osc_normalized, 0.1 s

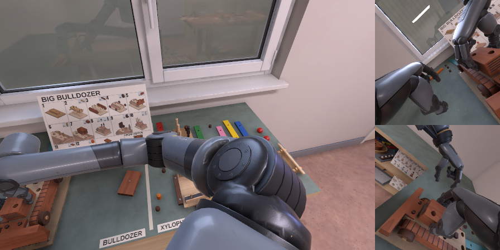R 653 4 112, -1 2 -100, 70 71 1, 44, tips 17 18 123, 26 78 125, 6 78 124, -13 42 57. L 742 122 126, 24 -24 -94, -68 65 -34, 35, tips 17 -11 123, 27 -81 125, 6 -44 75, -13 -41 67. Base. Head -58 42. Camera 95 -71 638, 39 -63 -67, -85 -53 0

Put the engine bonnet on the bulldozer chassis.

[0.001, -0.001, -0.016, 0.000, 0.000, 0.000, 0.39, 0.000, 0.000, 0.000, 0.000, 0.000, 0.000, 0.000, 0.000, 0.000, 0.000, 0.000, 0.000, 0.000, 0.000, 0.000, 0.000, 0.000, 0.000, 0.27, 0.000, 0.000, 0.000, 0.000, 0.000, 0.000, 0.000, 0.000, 0.000, 0.000, 0.000, 0.000, 0.000, 0.000, 0.000, 0.000, 0.000]
